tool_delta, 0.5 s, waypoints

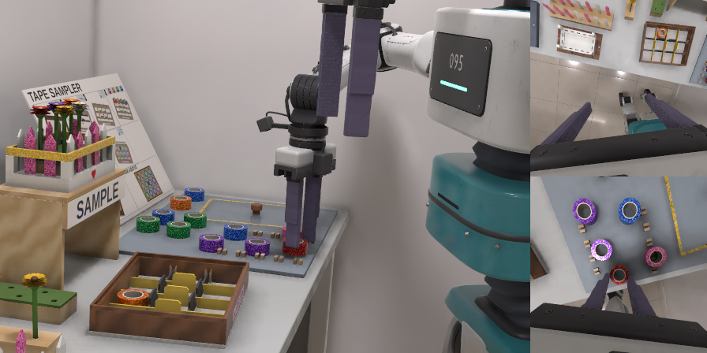R 91 415 1412, 1 100 0, 59 0 81, 42. L 91 122 897, 0 100 0, -14 0 99, 128. Camera 458, 1 21 98, 100 -6 0

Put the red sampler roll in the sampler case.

R500451440500500483494 L500500500
